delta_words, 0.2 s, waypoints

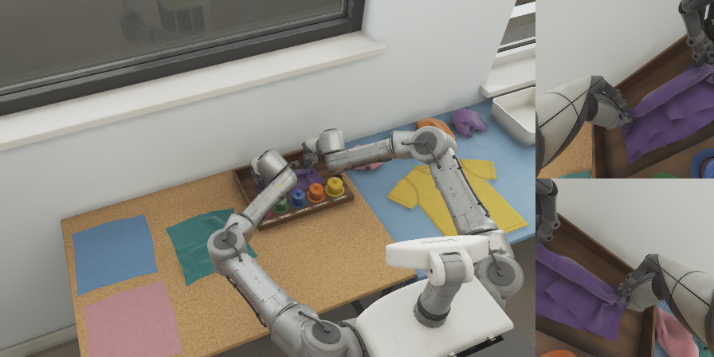R 136 1295 1277, 0 100 0, -38 0 92, 0, tips 18 49 132, 26 56 136, 6 53 131, -11 51 131. L -30 1298 1197, 1 100 0, 38 0 -93, 0, tips 18 -49 134, 23 -63 133, 6 -54 136, -11 -56 132. Base. Camera 1338, -1 73 68, 100 2 0

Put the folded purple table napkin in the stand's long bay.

R away 1 tipaway 0t499503498i498497498m500510503r500510501 L left 1 near 1 tipaway 0t500494495i500499500m500496497r500491500 B500500500
